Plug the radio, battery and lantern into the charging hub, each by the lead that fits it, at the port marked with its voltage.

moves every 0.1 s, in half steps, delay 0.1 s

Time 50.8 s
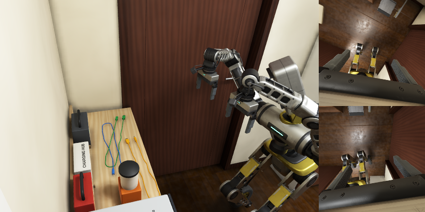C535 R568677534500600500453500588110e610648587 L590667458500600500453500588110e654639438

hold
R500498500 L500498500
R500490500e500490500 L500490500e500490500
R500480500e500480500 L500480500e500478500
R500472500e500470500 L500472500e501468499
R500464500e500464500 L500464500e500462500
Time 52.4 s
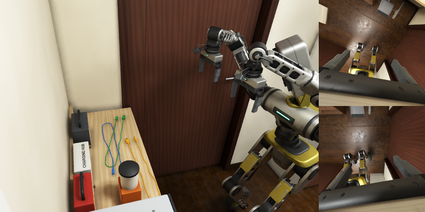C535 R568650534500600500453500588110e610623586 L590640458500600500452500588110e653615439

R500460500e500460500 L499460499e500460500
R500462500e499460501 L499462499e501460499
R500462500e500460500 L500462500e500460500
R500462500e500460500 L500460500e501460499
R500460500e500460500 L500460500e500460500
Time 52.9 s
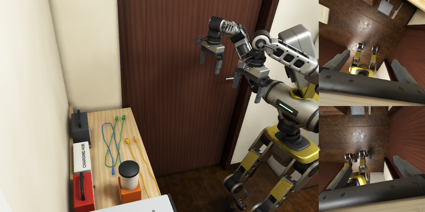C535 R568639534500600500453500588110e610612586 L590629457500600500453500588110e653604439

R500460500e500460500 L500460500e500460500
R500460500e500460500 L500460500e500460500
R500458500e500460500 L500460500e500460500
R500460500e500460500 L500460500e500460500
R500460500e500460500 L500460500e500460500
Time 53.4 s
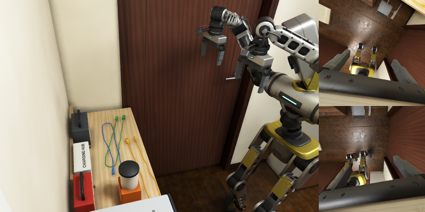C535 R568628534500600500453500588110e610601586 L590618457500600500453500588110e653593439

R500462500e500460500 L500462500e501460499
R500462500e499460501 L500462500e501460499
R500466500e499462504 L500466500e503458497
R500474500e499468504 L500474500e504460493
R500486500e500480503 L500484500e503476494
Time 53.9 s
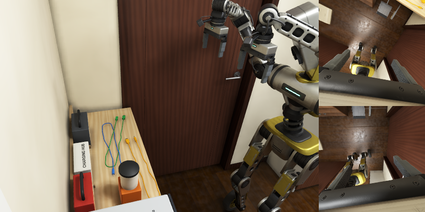C535 R568618534500600500453500588110e610590586 L590608458500600500453500588110e654582439

Le500492500
hold
R500498500
hold
hold
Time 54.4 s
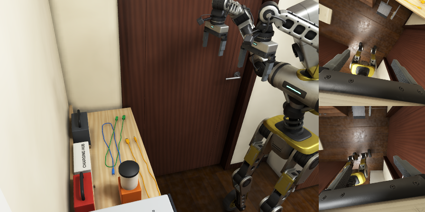C535 R568617534500600500453500588110e610588587 L590607458500600500452500588110e654579438

B501500500
B506500498
B514500496
B525500494
B535500491
B543499489
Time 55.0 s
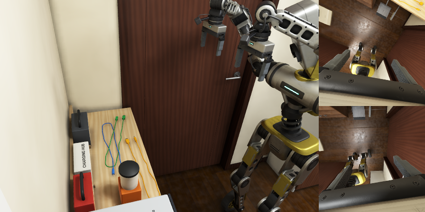C535 R564617532500600500454500589110e606588585 L585607456500600500453500589110e648579436

B550499487
B556499485
B561499483
B565499483
B568499482
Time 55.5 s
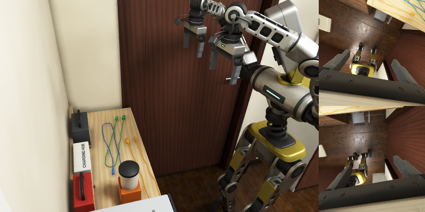C535 R543617526500600500458500591110e585588576 L561607449500600500458500591110e620579425

B568499482
B567499482
B565499483
B561499484
B556499485
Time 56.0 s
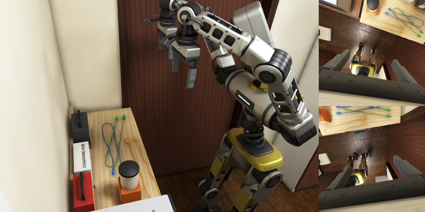C535 R509617519500600500465500594110e557588566 L521607440500600500464500593110e581579413

B550499486
B543500488
B535500491
B525500494
B516500496
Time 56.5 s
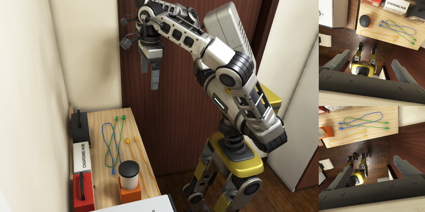C535 R486617515500600500469500595110e537588560 L494607436500600500469500595110e554579406

hold
hold
hold
hold
hold
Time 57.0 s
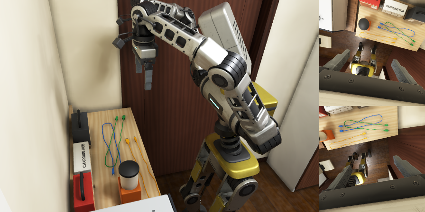C535 R484617515500600500470500595110e534588559 L491607436500600500470500595110e550579405

hold
hold
R503500497494504500500
R501500493489510500500
R503500491484514502500e511504511
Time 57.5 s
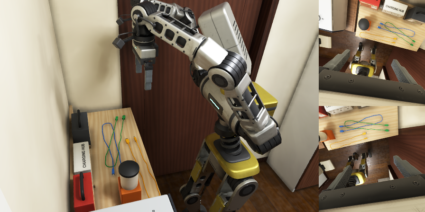C535 R484617514500600498471502596110e534588560 L491607436500600500470500595110e550579405

R503500489479518502500e517506514
R505498483473522499500e519510518
R504494479466526498500e519514521
R504490476462530496500e522518527
R505484472456534494500e523522528
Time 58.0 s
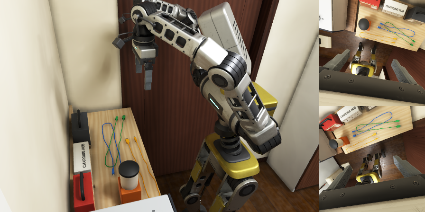C535 R484616510498597476489523597110e538590564 L491607436500600500470500595110e550579405

R507476467449538489500e523528531
R505468466442540482500e525532532
R502458466437542475500e525536532
R501446467432542470500e522540532
R500434472426542462500e520546534
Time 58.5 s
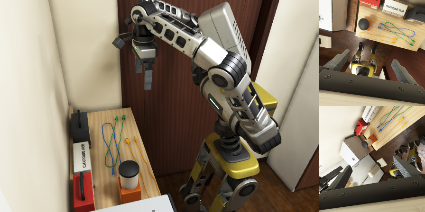C535 R486609502494575434528565571110e545598572 L491607436500600500470500595110e550579405

R498424479421538452500e516552532
R496416487417534442500e510556530
R489410500414528433500e506558528
R480408514413520424500
R469416529411512416500
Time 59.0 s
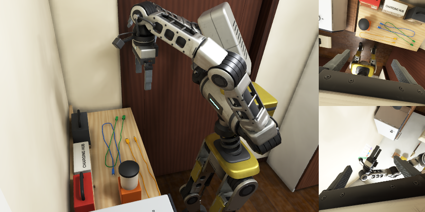C535 R485587497487515402577564499110e549612581 L491607436500600500470500595110e550579405

R455428540410502409500e482566516
R443444545411492402500e470566510
R431462539412484398500e465560505
R424482529416474394500e458558501
R418504513419466391500e450548494
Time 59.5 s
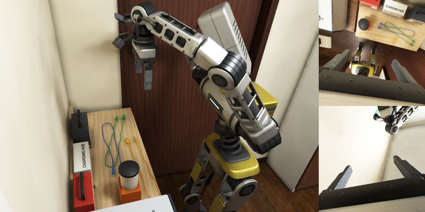C535 R472570507470454416593467485110e543629584 L491607436500600500470500595110e550579405

R418522490423460389500e447538488
R423544462432454386500e443532481
R433562435440452386500e440520478 Le500498500
R446576409449452386500e437510473
R461596382456452376500e434496467 Le501496499
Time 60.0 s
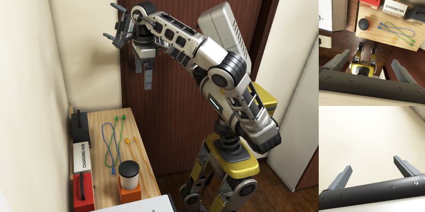C535 R451578501444451433514415551110e529639581 L491607436500600500470500595110e550579405

R475612370470460382500e437486464 Le500500500
R488618380484472396500e443480461
R493626390497480405500e444476457
R499628404506488414500e448472456
R509626416513496421500e455464457
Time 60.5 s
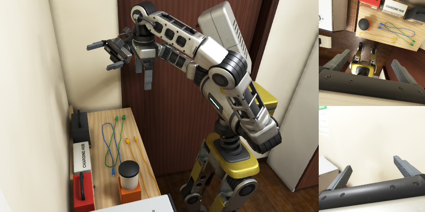C535 R445608469439499421425467558110e512635570 L491607436500600500470500595110e550579405

R516624432517504428500e461460457
R523618450523510433500e467458457
R526612467526514439500e472456457
R527600484527518446500e480452458
R524590501529522453500e485452461
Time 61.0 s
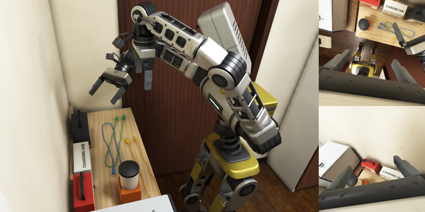C535 R450641452452550428421510560110e502625558 L491607436500600500470500595110e550579405

R521580515531526460500e490454462
R519570524529528467500e494456466
R515558531528528471500e497458469
R512546537527528476500e500462472
R510536538525526483500e501466473
